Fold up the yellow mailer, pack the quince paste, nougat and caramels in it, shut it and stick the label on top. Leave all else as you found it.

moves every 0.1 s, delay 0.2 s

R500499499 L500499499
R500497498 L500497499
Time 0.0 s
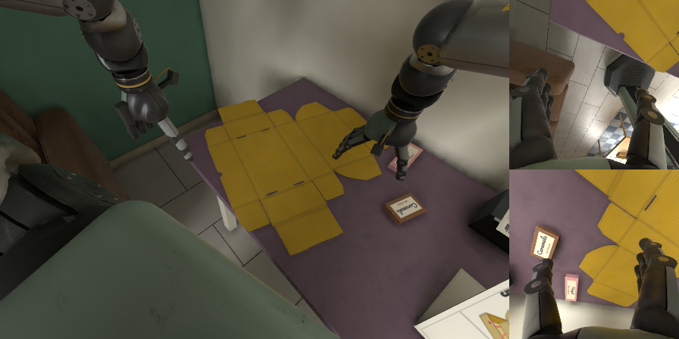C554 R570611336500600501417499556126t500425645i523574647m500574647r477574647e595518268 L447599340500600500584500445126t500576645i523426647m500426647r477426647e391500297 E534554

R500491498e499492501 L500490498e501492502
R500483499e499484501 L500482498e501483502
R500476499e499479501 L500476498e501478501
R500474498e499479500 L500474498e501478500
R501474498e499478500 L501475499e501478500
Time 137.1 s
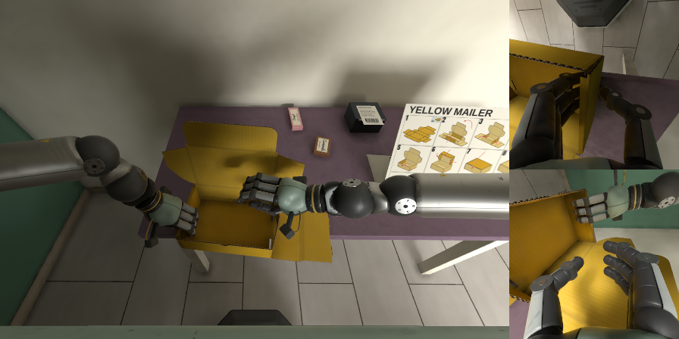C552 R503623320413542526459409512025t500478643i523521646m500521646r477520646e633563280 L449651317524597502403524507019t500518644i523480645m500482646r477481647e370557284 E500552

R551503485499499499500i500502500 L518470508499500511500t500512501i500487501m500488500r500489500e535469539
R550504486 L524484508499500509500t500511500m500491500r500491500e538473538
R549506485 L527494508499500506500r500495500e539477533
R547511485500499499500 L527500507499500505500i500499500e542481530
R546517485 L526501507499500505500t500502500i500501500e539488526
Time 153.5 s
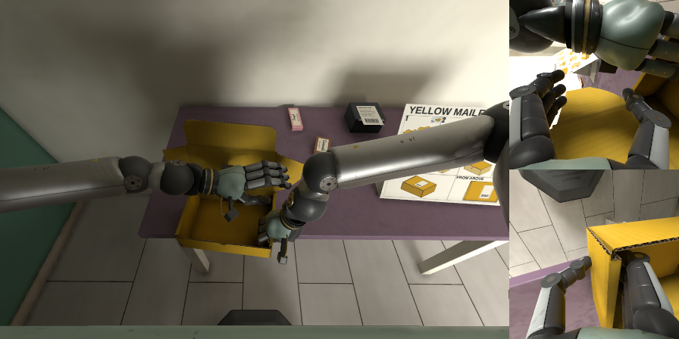C552 R512660311475597506404474510004t500489643i523511645m500510645r477510645e598561311 L514626327593535512466594495087t500553645i523448647m500448646r477448647e380577291 E500552

L504514498
L498512499
L498512499
L498513499
L498516500t500506500
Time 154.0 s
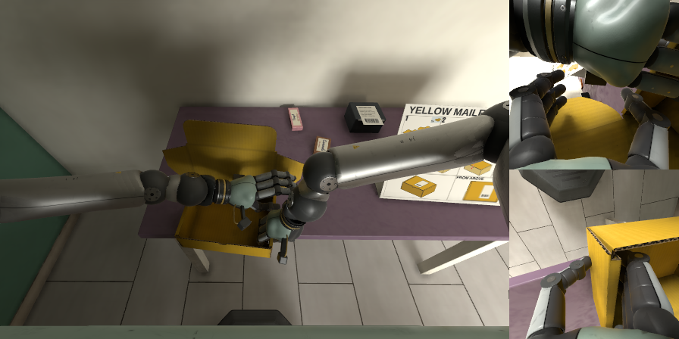C552 R512660311475597506404474510004t500489643i523511645m500510645r477510645e598562312 L518633327593534512467594496082t500548645i523448647m500448646r477448647e383583292 E500552

L497518500t500511499
L497519501t500517499
L497517501t500524499e503505501
L498515501t500530499e502503501
Lt500535498
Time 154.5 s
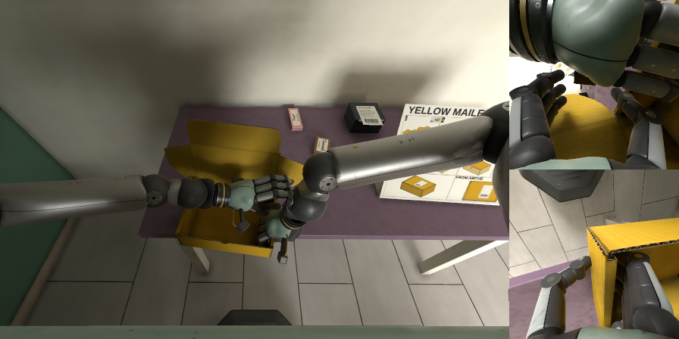C552 R512660312475597507404475510004t500489643i523511645m500510645r477510645e598562312 L517636327593534511466594496067t500533644i523448647m500448646r477448647e384584292 E500552

Lt500539497
Lt500543495
Rt500518491i500489495m500487494 Lt500546493
Lt500546492
Lt500547491
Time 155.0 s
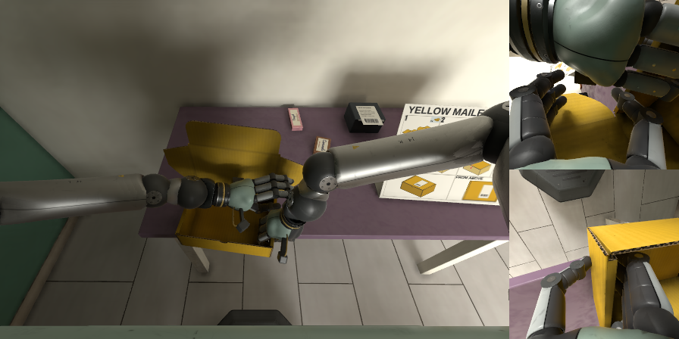C552 R512660312475597507404475510004t500489643i523511645m500511645r477510645e598562312 L517636327593534512466594496071t500537645i523448647m500448646r477448647e384583293 E500552

hold
hold
hold
L498511501
L498503501t500544490
L497498500
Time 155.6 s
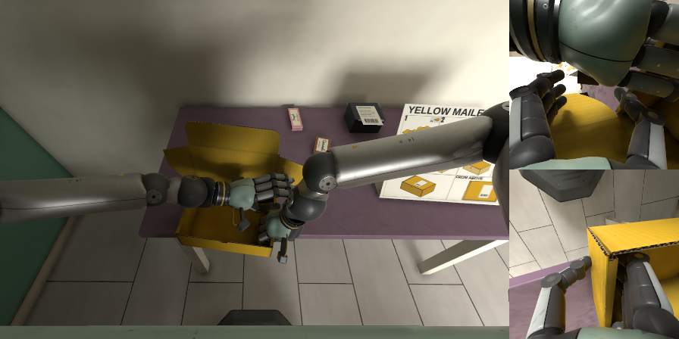C552 R512660312475597507404475510004t500489643i523511645m500511645r477510645e598562312 L517635327593534512466594496074t500540645i523448647m500448646r477448647e383583293 E500552

Rt500517492i500488494 L494493499
L483482497t500531491
Rt500516493i500490495m500485493r500483492 L472472494
L461470494t500514495e470473475
L455475494t500486505e469472469
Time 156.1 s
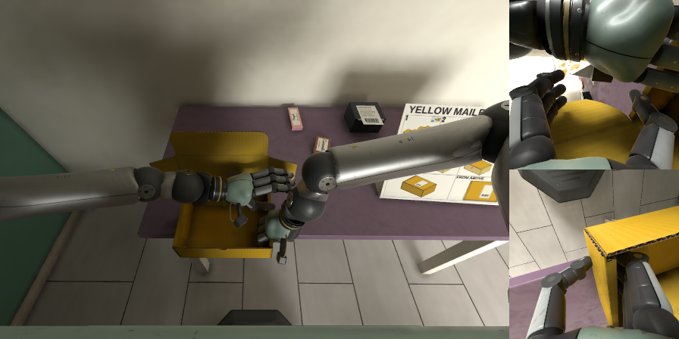C553 R511660311475597506404474510004t500490643i523510644m500511646r477513647e597561311 L514628326593534512466594496102t500568642i523448647m500448646r477448647e380579290 E500552

L451485494t500476508
L449493494t500475507
L447496494t500483504
R500500501 L447497494
R502500507 L447497492500500502500
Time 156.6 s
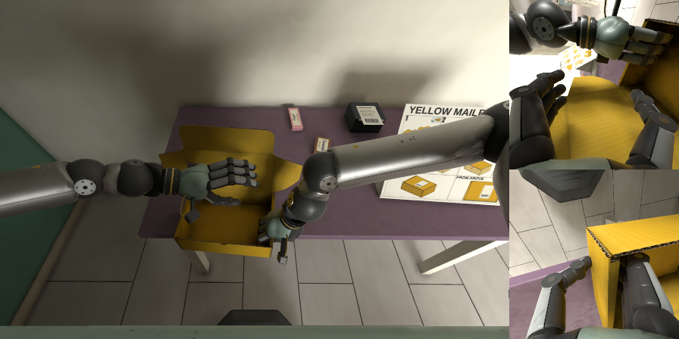C552 R512660311475597506404474510004t500489643i523511645m500511646r477511646e598561311 L486618324593534512466594496094t500560644i523448647m500448646r477448647e361565267 E500552

R505500515500499501500 L449498491499499504500t500501500i500501500m500502500r500502500
R508499525500498501500 L450498488499499506500t500498500i500505500m500506500r500505500
R509499530500497500500 L450499484498499508500t500495500i500508500m500509500r500509500
R509500531e501494500 L451500480497498511500t500490500i500511500m500511500r500511500
R508500531500498501500e501494500 L453500477497497513500t500488500i500511500m500512500r500512500
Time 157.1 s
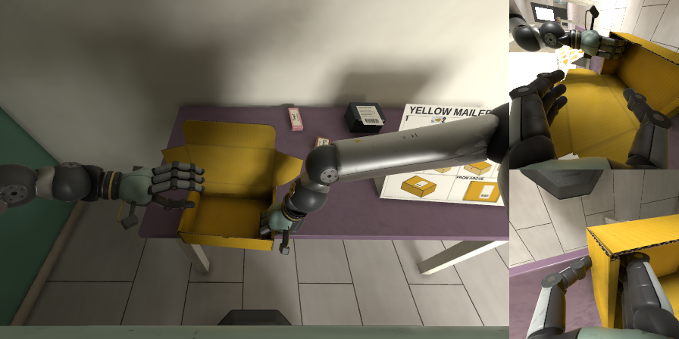C552 R514660318475597506404474509004t500489643i523511645m500511646r477511646e600561311 L460617319591539513462592494088t500555645i523449647m500450646r477450646e356558248 E500552

R508499532500497501500 L455501475497496515500t500490500i500512500m500511500r500511500
R509499532 L455501473496496516500t500492500i500505500m500505500r500505500e502491461
R509500530501498500500 L456502474496496517500t500493500i500505500m500504500r500505500e503495465
R509500532501498500500 L455502473495496518500t500496500
R509500532500498500500 L456502473495496517500t500495500
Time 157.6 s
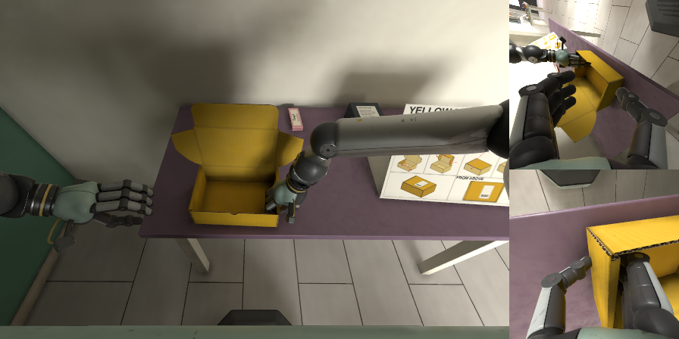C552 R518660337474597504403474504004t500489643i523511645m500511646r477511646e599558311 L431617306576563516439578485060t500542645i523464647m500465646r477464647e355550220 E500552

R509499531500498501500 L455502473496496517500t500495500r500501500
R507499525501498501500 L455501473496496518500t500498500i500502500m500501500r500501500
R505499518 L457501474496496517500t500491498i500505499m500505499r500505499
R504500510500499500500 L464501477496496514500t500498500i500501500m500501500r500501500e506493484
L473501483497497511500i500499500r500499500e505497493
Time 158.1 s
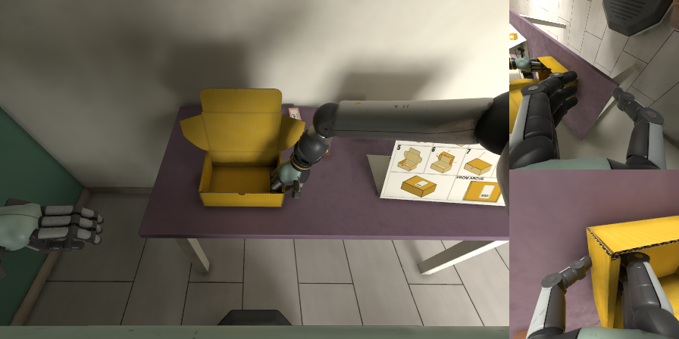C552 R522660353474597503403474500004t500489643i523511645m500511646r477511646e596557313 L406619291552584516420554474052t500537645i523467647m500467646r477467647e360544204 E500552

L486500492
L496500497499500503500
Rt500515493 Lm500499500
hold
hold
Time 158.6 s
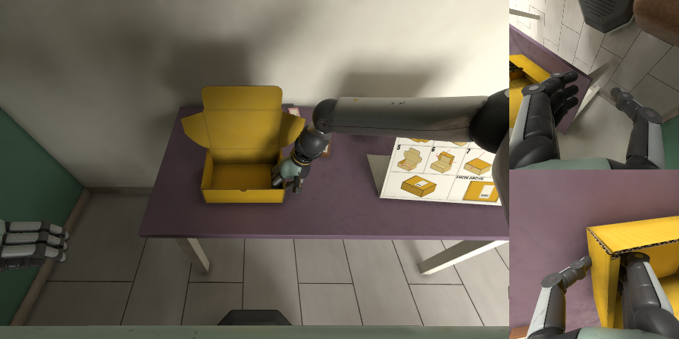C552 R523660355474597503403474499004t500489643i523511645m500511646r477511646e596557313 L396619285540591514415542469049t500535645i523467647m500468646r477467646e361543201 E500552

hold
hold
R502499498 L501499498
hold
R502499499
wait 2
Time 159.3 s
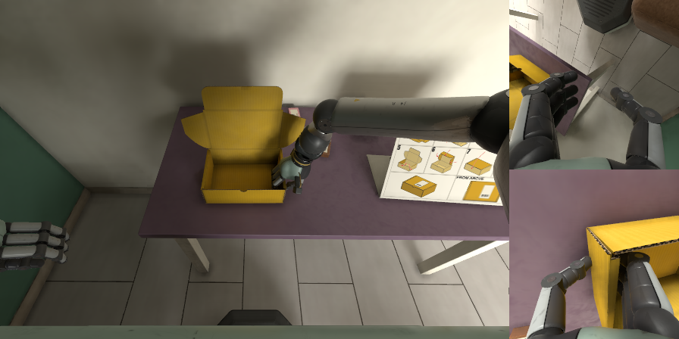C552 R523660355474597503403474499004t500489643i523511645m500511646r477511646e596557313 L396619285540591514415542469050t500535645i523467647m500467646r477467646e361543201 E500552

R501498499t500508497i500494497m500492496r500491496
R501495499t500501500i500499500m500499500r500499500
R501484499t500499500i500501500m500501500r500501500e502489499
R500472499e503482499
R500460499t500499499i500501499m500501499r500501499e506477498
R502453498500501500500t500501499i500499499m500499499r500499499e509474495
